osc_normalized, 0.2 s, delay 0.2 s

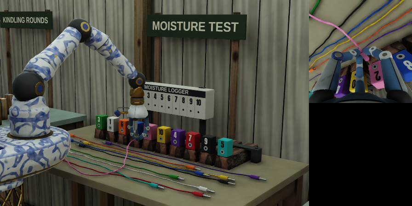R 565 -67 858, 2 0 -100, 89 45 2, 7, tips 0 -9 145, 14 9 146, -9 2 144. Base. Camera -884 -1360 1364, 76 63 -18, 64 -77 1

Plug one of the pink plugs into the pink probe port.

[0.046, 0.001, -0.001, -0.004, 0.005, 0.009, 1.00, 0.000, 0.000, 0.000, 0.000, 0.000, 0.000, 0.000, 0.000, 0.000, 0.000, 0.000, 0.000]
